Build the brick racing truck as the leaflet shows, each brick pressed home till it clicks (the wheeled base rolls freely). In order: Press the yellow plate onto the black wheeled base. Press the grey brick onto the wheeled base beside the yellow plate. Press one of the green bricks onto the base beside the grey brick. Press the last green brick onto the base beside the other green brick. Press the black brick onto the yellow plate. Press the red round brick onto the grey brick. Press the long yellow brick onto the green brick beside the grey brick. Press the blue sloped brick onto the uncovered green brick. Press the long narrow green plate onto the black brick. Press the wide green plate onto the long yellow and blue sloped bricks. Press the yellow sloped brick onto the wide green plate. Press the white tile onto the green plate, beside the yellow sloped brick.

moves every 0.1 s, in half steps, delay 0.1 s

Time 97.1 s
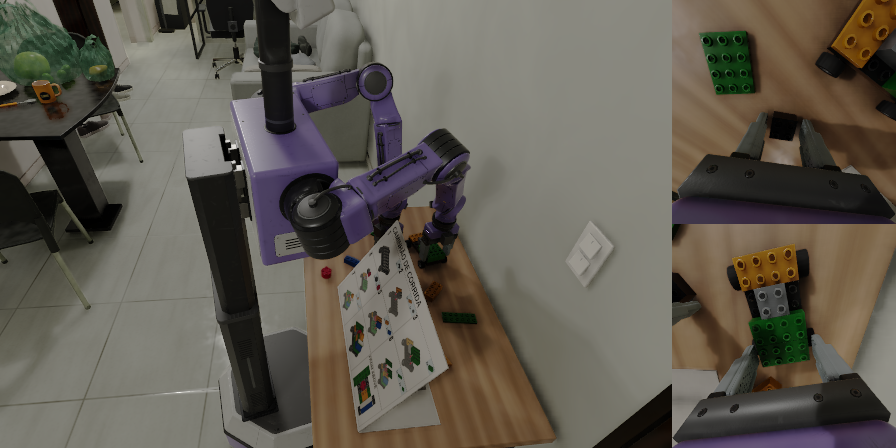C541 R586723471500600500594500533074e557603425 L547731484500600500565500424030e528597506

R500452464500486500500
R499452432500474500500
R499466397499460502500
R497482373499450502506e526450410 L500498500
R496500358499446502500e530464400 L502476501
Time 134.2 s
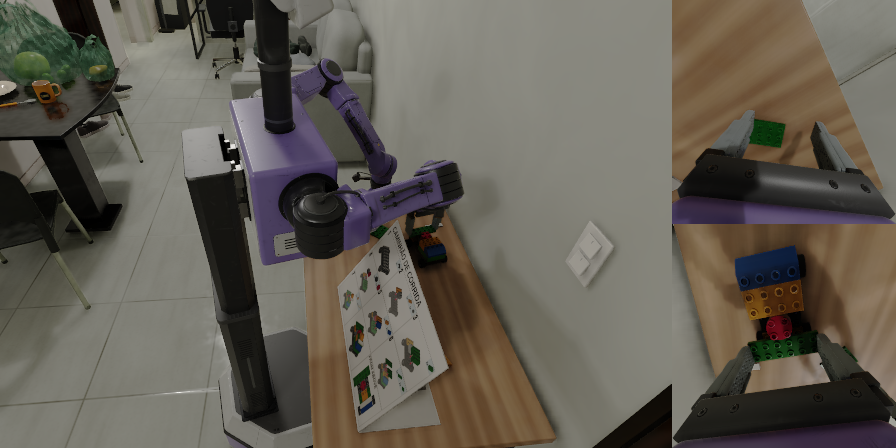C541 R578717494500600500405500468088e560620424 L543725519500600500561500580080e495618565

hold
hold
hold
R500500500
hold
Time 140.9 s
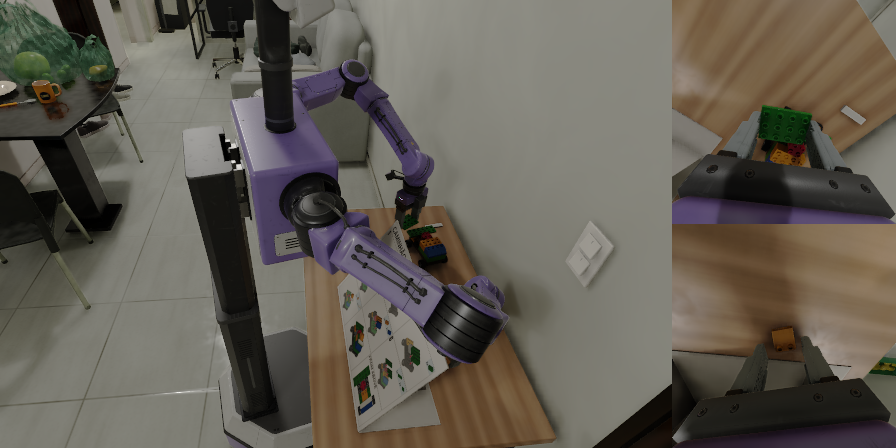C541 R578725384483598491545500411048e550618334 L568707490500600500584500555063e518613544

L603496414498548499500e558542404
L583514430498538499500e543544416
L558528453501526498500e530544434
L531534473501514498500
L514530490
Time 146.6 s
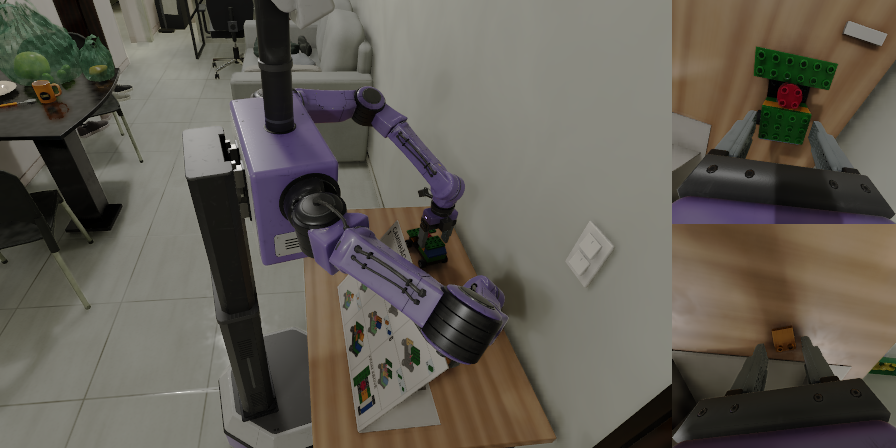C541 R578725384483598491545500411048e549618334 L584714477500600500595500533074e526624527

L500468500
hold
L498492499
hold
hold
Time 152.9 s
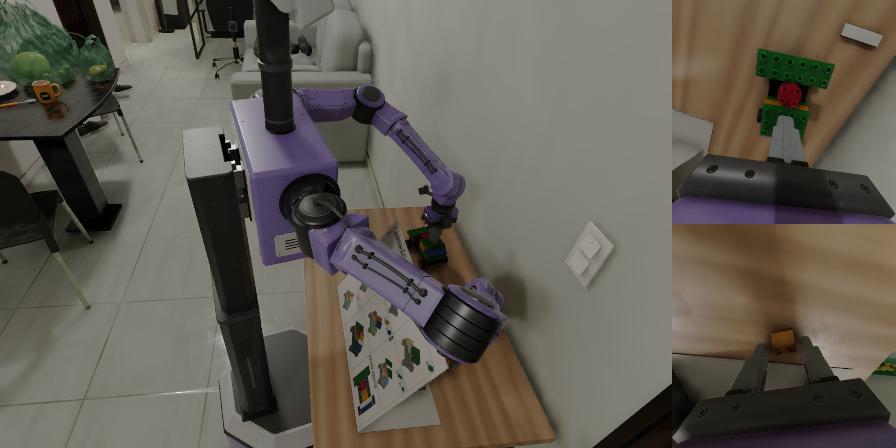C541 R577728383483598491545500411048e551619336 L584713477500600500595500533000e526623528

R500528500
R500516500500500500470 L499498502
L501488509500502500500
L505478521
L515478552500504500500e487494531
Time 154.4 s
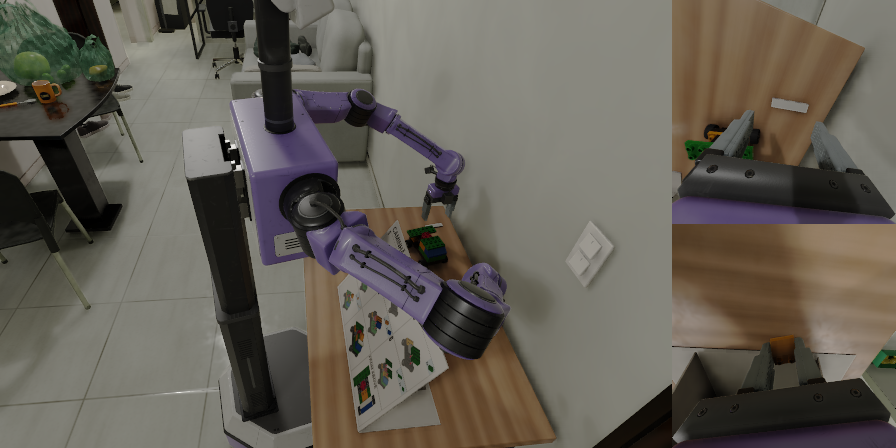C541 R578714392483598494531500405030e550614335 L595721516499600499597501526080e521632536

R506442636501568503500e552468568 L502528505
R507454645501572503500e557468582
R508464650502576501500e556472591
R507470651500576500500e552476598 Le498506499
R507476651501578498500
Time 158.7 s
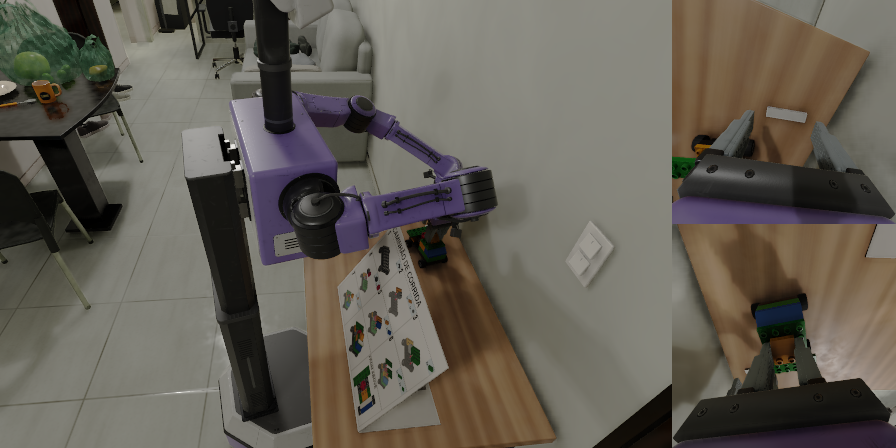C541 R584711479494598518405500468030e568610402 L595725517500600500597500526080e521635535

hold
hold
R499502497
R499494497
R498490499
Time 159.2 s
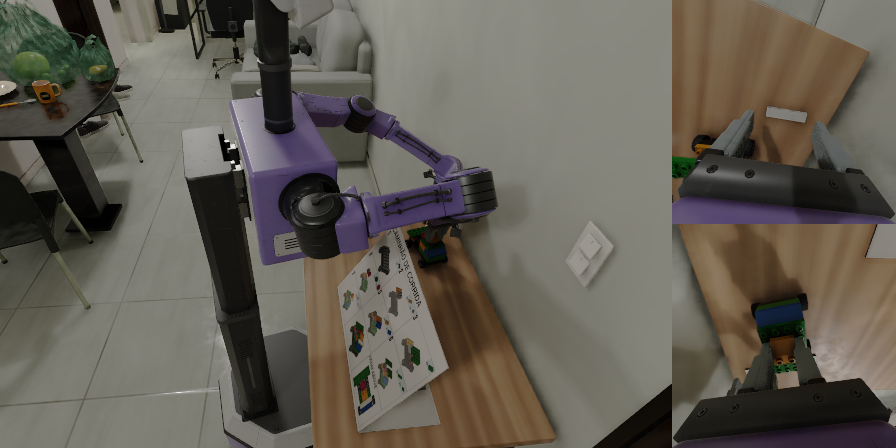C541 R584711479494598518405500468030e568610402 L595725517500600500597500526080e521635535

R500488500
hold
hold
hold
R500498500
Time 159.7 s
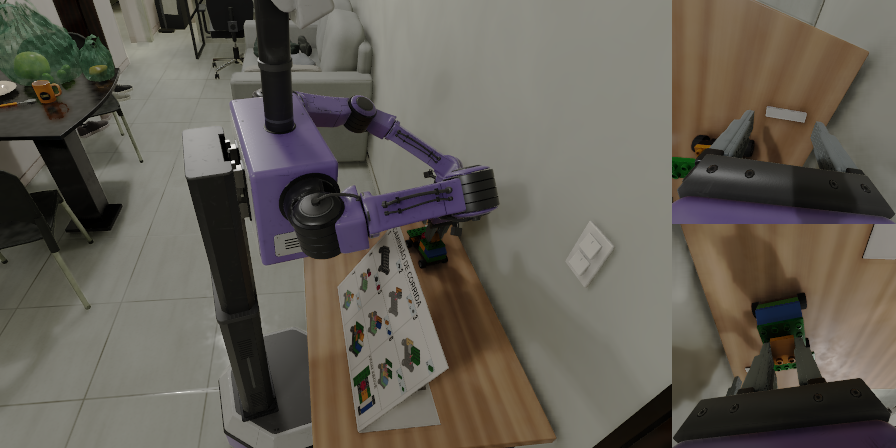C541 R584709479494598518405500468030e568609402 L595725517500600500597500526080e521634535

hold
hold
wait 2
R499504502
R497506501
R497510501
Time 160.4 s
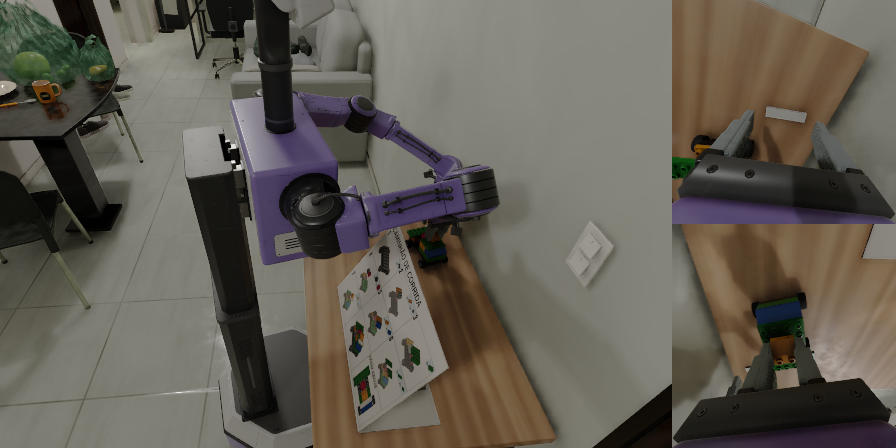C541 R584709479494598518405500468030e568609402 L595725517500600500597500526080e521634535

R497510501
R498510499
R498512499
R500514500
R500516500
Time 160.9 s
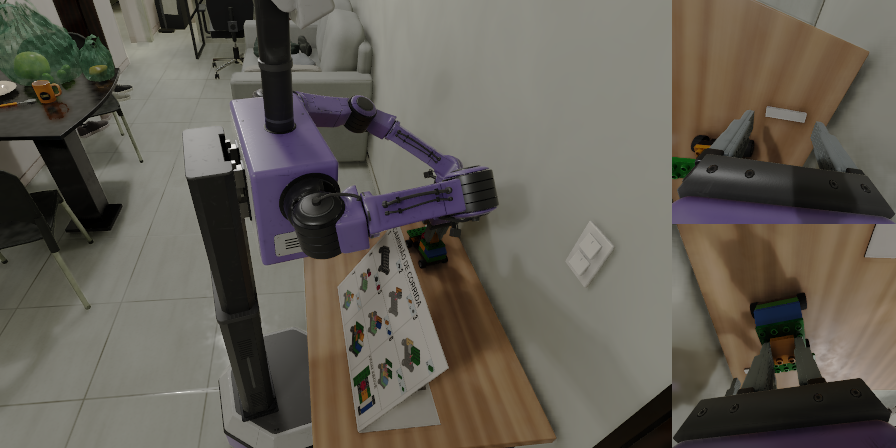C541 R583711479494598518405500468030e568610402 L595725517500600500597500526080e521634535

R500522500
R501528498
R501530498
hold
R501516498
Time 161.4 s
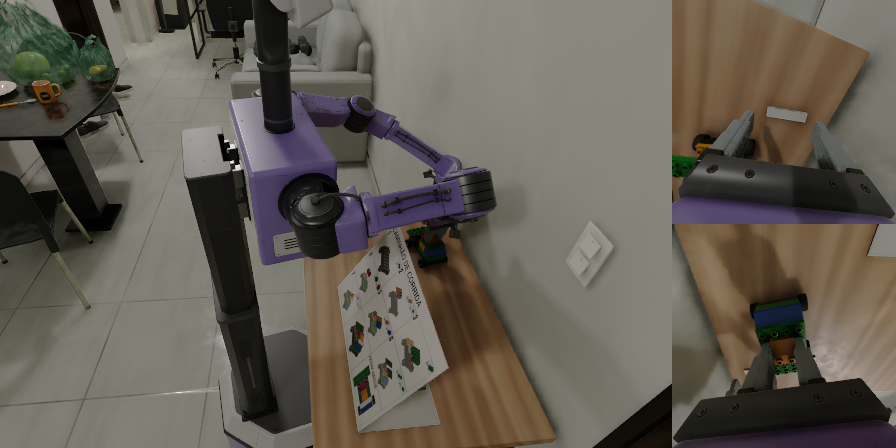C541 R583712479494598519405500468030e568611403 L595724517500600500597500526080e521634535

R501508498
R501506498
hold
hold
hold
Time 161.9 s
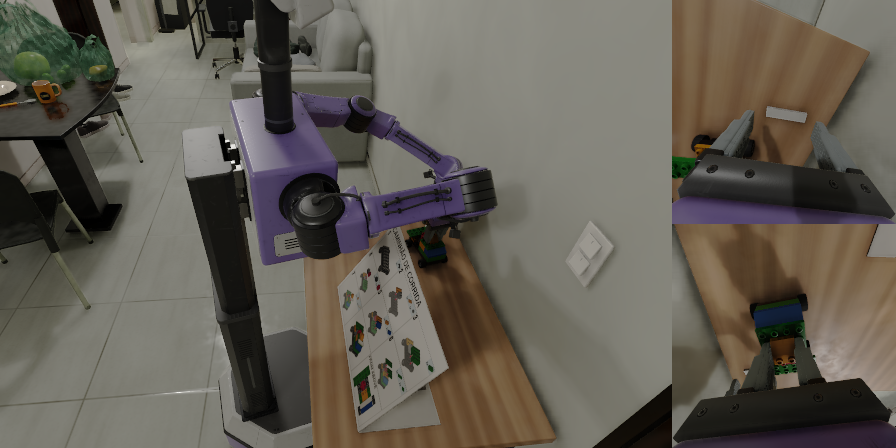C541 R583712479494598518405500468030e568610403 L595725517500600500597500526080e521635535

hold
R502500501
hold
hold
hold
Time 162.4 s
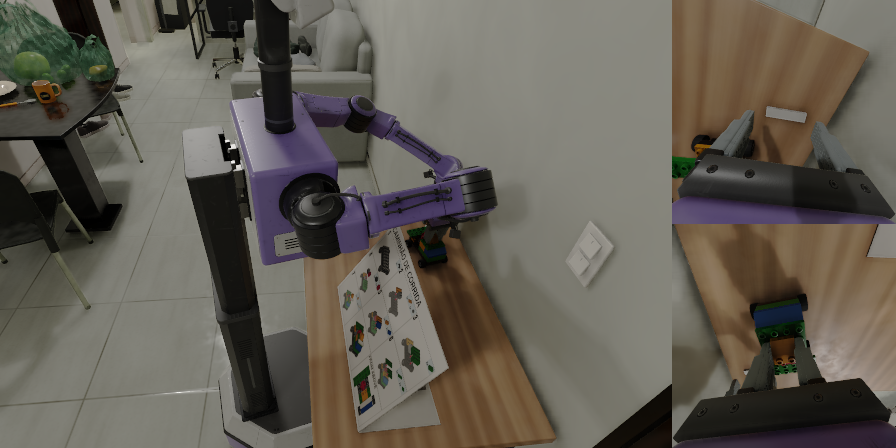C541 R583712479494598518405500468030e568610403 L595725517500600500597500526080e521635535

R500500500
hold
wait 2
R500500500500500500512 L500504500
R500502500 L503518503
R498504499 L505534504500498500500
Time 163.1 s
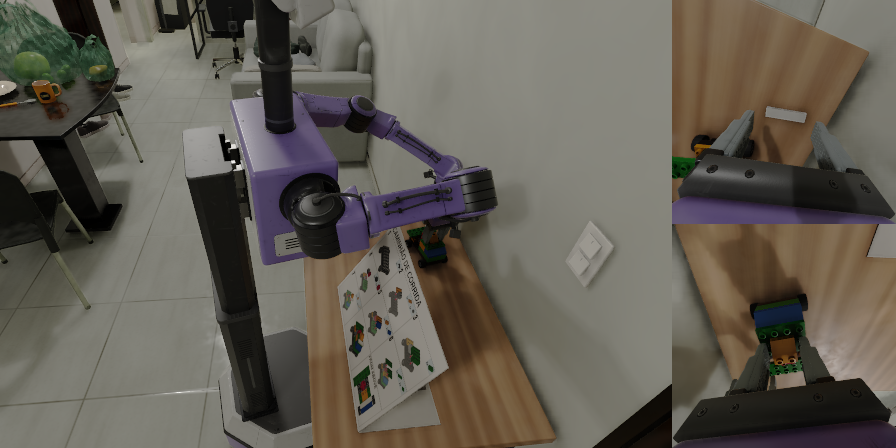C541 R584712479494598518405500468042e568610403 L596726517500600500597500526080e521635535

L505546504
R499504497498500499500 L503546503
L502534501
R499500497 L500520500501500498470
R498484499
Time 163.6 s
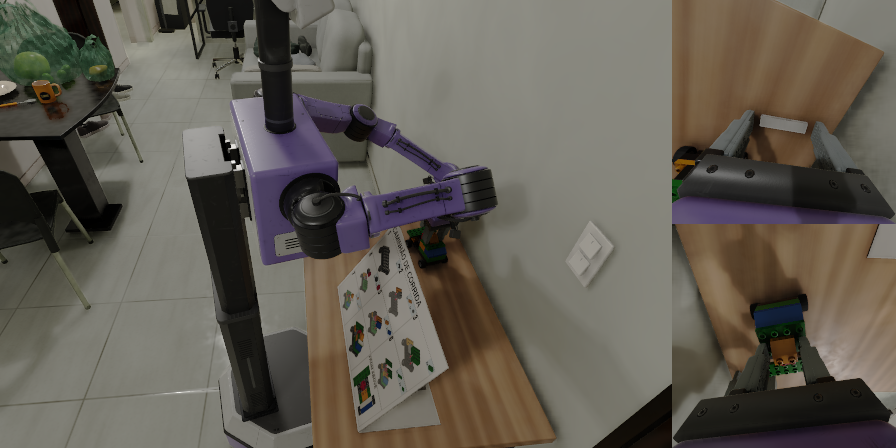C541 R584712479494598518405500468042e568610403 L596733518500600500596500526064e522640530

R500464494
R510442474 L499502502
R517430447
R529434415
R537448392500500500528e502462394 L500498500
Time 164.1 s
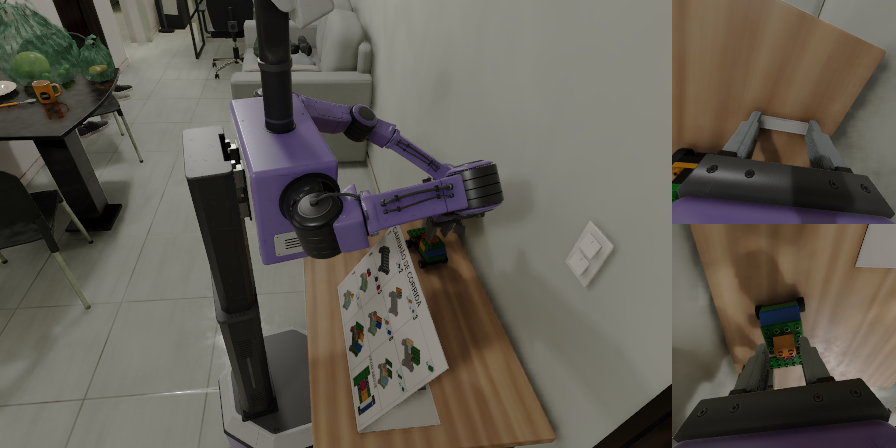C541 R586702470495598518405501468042e568602396 L596733518500600500596500526063e522640530

R542464377e500478383 L500480500
R545478370 L499456497
R543492369 L498420489
R538504378 L492396474e494438545
R528516406 L487388447499498502500
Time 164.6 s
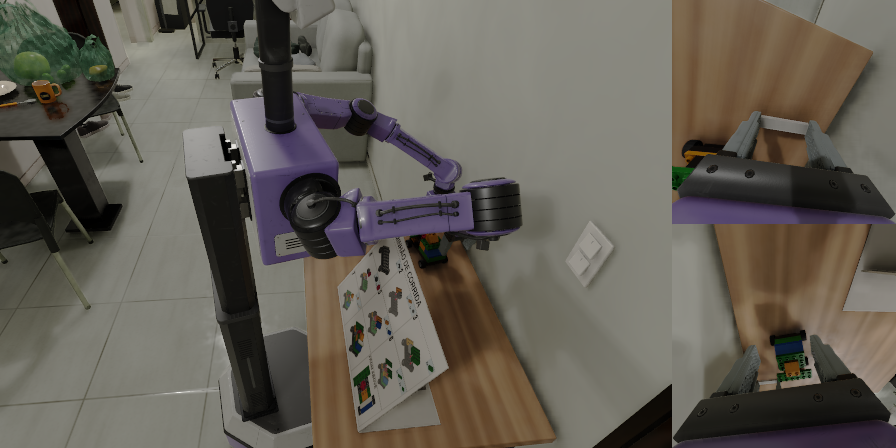C541 R594698449495598518405501468070e567599375 L596724516501600500596499526063e522633535

R519526437 L480396420499496502500
R510526467 L474414395
R505520485 L470434378499496502500
L467452367499494502500e517460470
R501506498 L464464364e521472461
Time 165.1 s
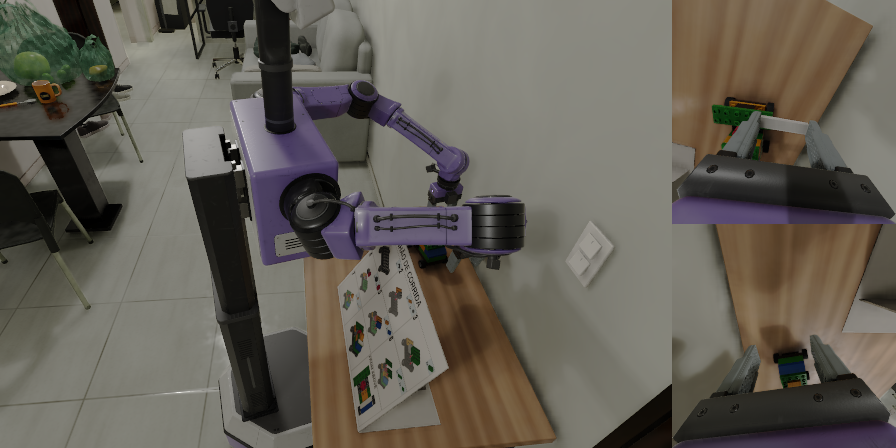C541 R596702441494598518405500468070e567601369 L591707495500600500596500529063e523622536

R500502500 L464478364500494500500e524482451
L468492371e524488445
L474512395500496500500e521506448
L482526427e515512459
L489532460e510520472
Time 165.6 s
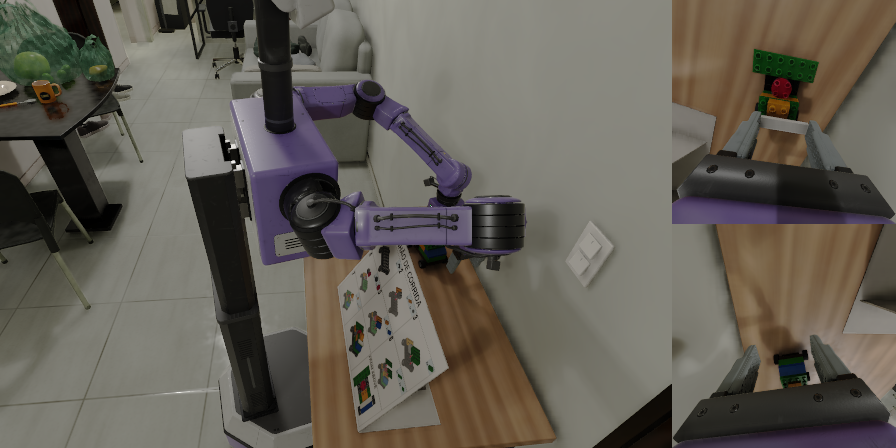C541 R596702441494598518405500468070e567601370 L586707474500600500595500532063e527620526

L494530481
L498520493
L501512498
L500506500
hold
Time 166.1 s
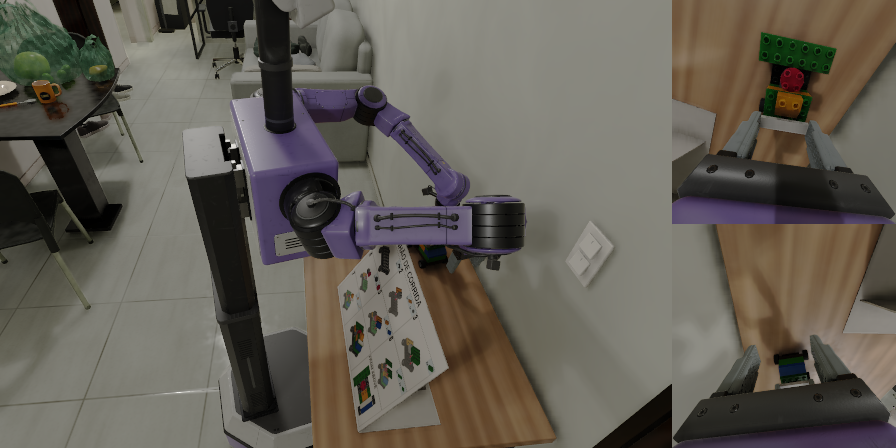C541 R596702441494598518405500468070e567601370 L585710473500600500595500532063e528623524

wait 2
L500502500
L500506500500498500500
L500510500
L500512500
L500512500
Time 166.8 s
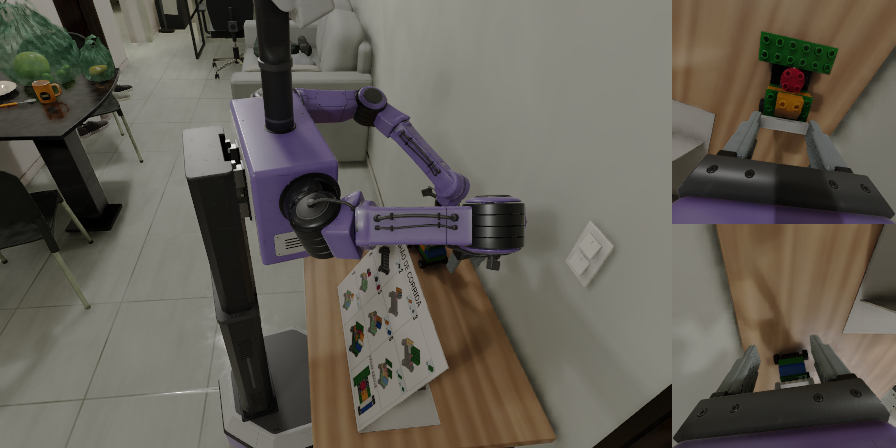C541 R596702441494598518405500468070e567601370 L585712473500600500594500533063e528623524

L499510502
L499512502
L499514502
L499522502
L499528502
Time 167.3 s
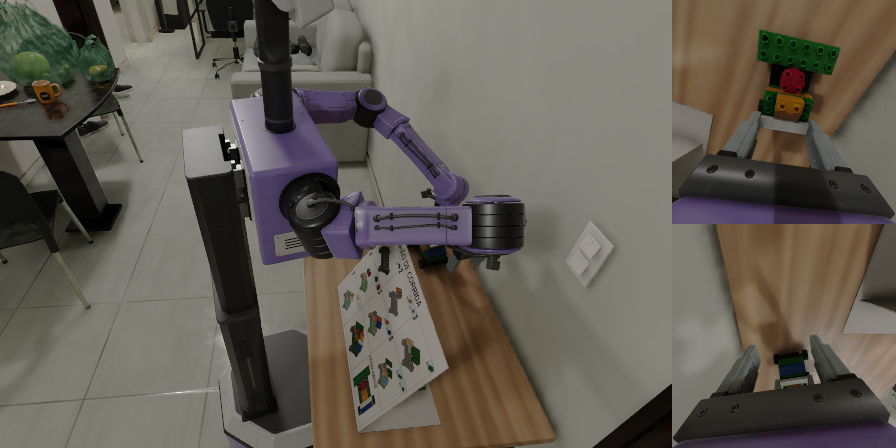C541 R596702441495598518405500468070e567601370 L586713473501600500595499533063e528624524

L499530502
L499524502
L499514504
L499506504
L499504504
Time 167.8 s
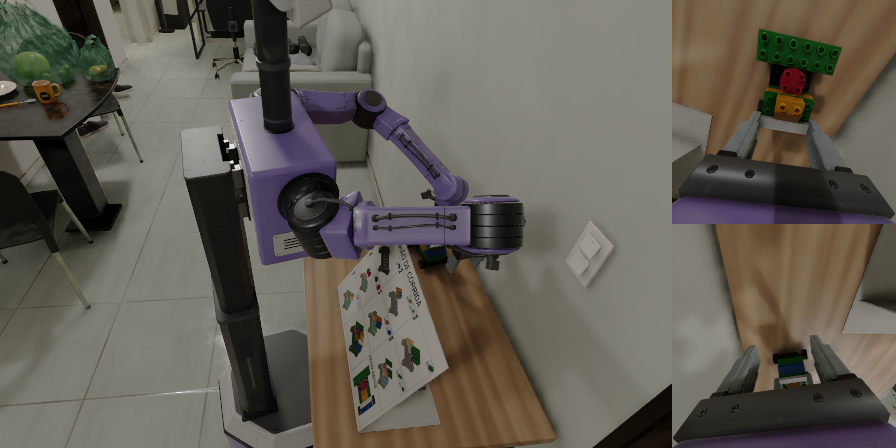C541 R596702441495598518405501468070e567601370 L586713473501600500595500533063e528624523

hold
hold
hold
hold
hold
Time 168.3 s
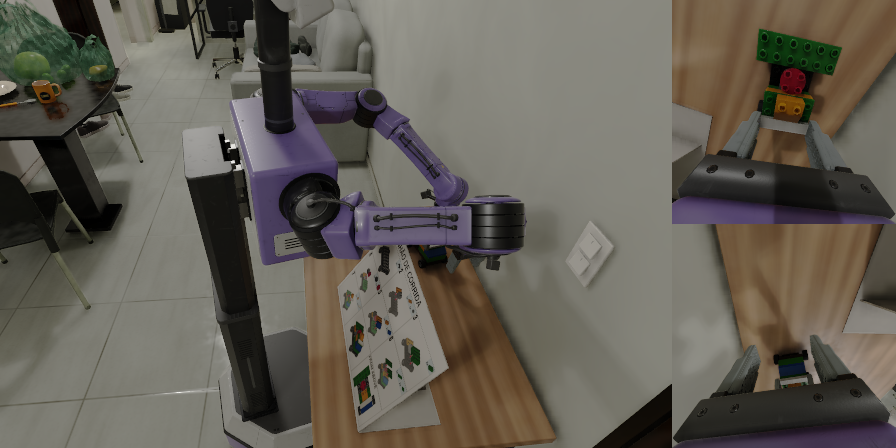C541 R596702441494598518405500468070e567601370 L585713473501600500594500533063e528624524

hold
hold
hold
L500504500500500500511
hold
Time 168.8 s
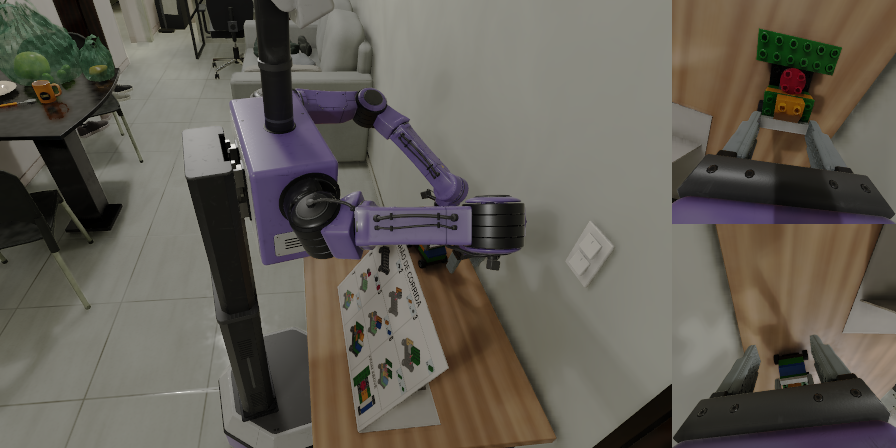C541 R596702441494598518405500468070e567601370 L585713473501600500594500533069e528624524

L500502500
hold
L500492500
L499478502e500492506
L497458503e496480516
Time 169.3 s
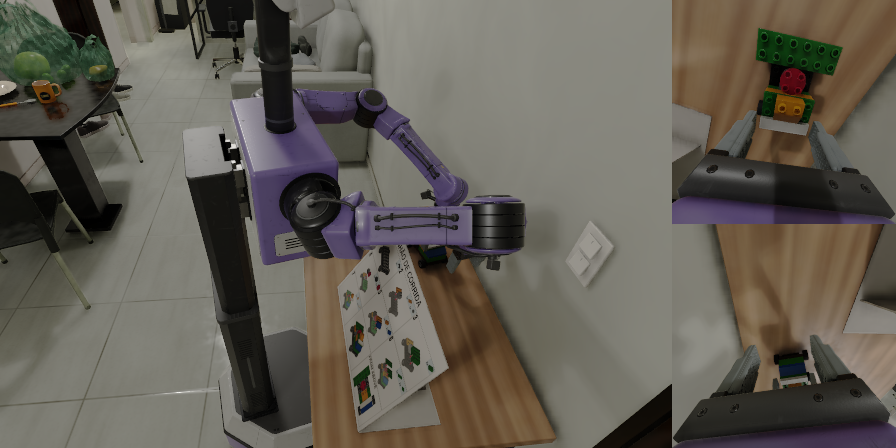C541 R596702441494598518405500468070e567601370 L585713473501600500594500533074e528624524

L493428508e495460526
L485406518e489442536
L471400534e478434556
L456412550e466436571
L452436555e465452568
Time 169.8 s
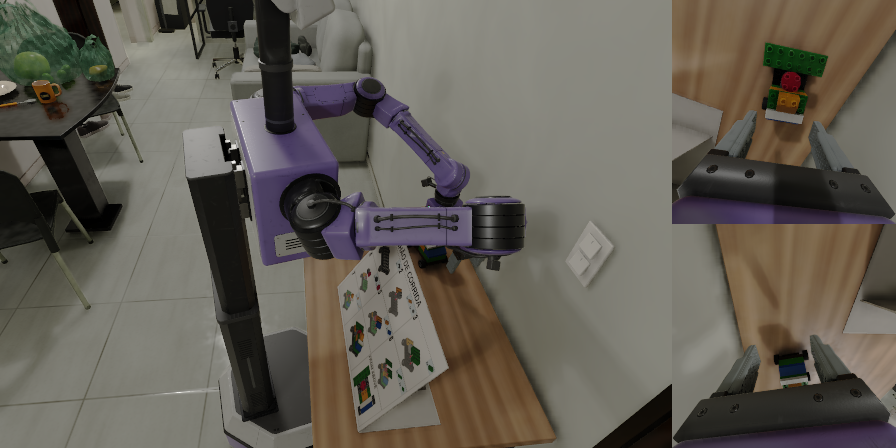C541 R596702441494598518405500468070e567601370 L583699476501600500594499533074e525614532

L457460548e466466558
L471480532e479482535
Le489494517
L494498506501500503500
hold
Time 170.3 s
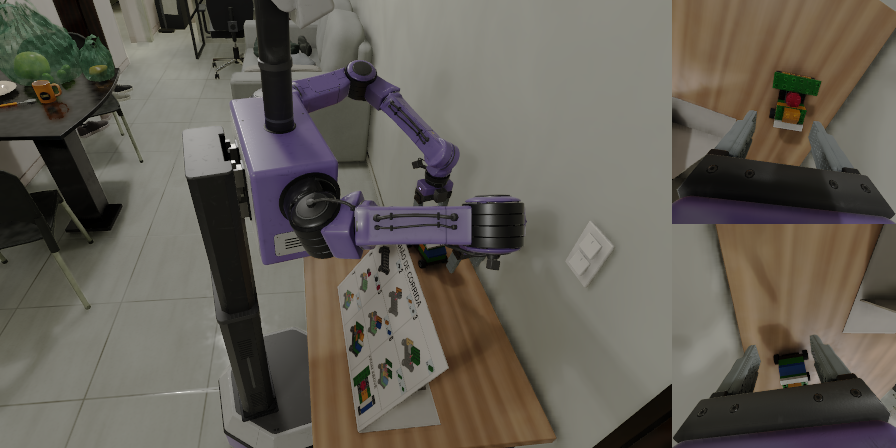C541 R596702441494598518405500468070e567601370 L577692483501600500594499533074e520610539

hold
hold
L500500500
hold
hold
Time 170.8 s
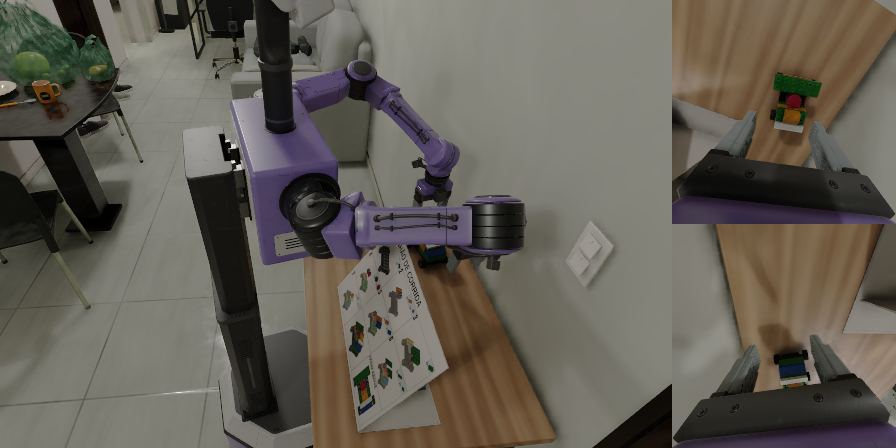C541 R596702441494598518405500468070e567601370 L577693483500600500594500533074e520610539

hold
hold
hold
hold
hold
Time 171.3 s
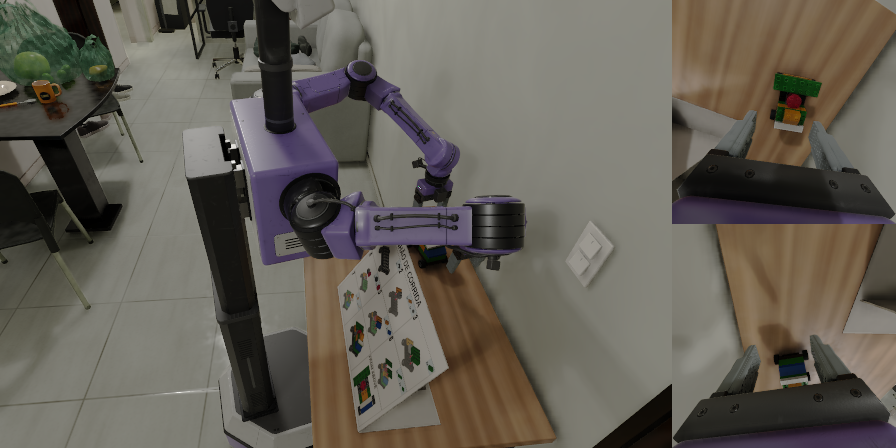C541 R596702441494598518405500468070e567601370 L577693483500600500594500533074e520610539

done
